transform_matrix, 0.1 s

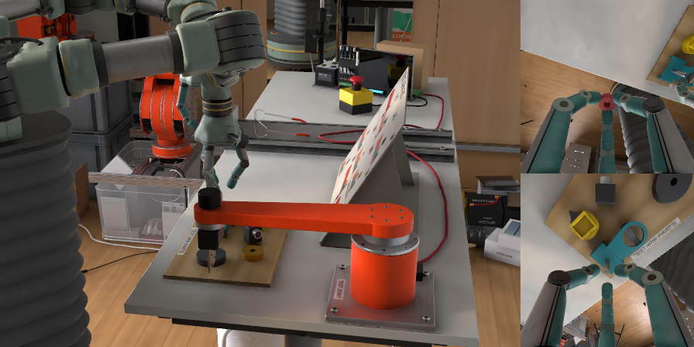R 501 -149 98, 0 -1 -100, -83 56 0, 25, tips 0 -21 147, 18 10 147, -18 10 147. L 580 20 169, 0 0 -100, 0 -100 0, 21, tips 0 18 146, 16 -9 146, -16 -9 146. Base. Camera -361 -1359 723, 58 72 -38, 78 -63 -1
right matrix: -0.559 -0.829 0.001 0.501 -0.829 0.559 -0.005 -0.149 0.004 -0.004 -1.000 0.098; gripper: 0.025; thumb: 0.000 -0.021 0.147; index: 0.018 0.010 0.147; middle: -0.018 0.010 0.147
left matrix: 1.000 0.000 -0.002 0.580 0.000 -1.000 0.002 0.020 -0.002 -0.002 -1.000 0.169; gripper: 0.021; thumb: 0.000 0.018 0.146; index: 0.016 -0.009 0.146; middle: -0.016 -0.009 0.146
base: 0.000 0.000 0.000

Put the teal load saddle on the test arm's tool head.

right matrix: -0.561 -0.828 0.002 0.501 -0.828 0.561 -0.005 -0.149 0.003 -0.005 -1.000 0.098; gripper: 0.026; middle: -0.018 0.011 0.147
left matrix: 1.000 0.001 -0.001 0.580 0.001 -1.000 0.001 0.020 -0.001 -0.001 -1.000 0.169; gripper: 0.006; thumb: 0.000 0.010 0.143; index: 0.007 -0.003 0.142; middle: -0.007 -0.004 0.142
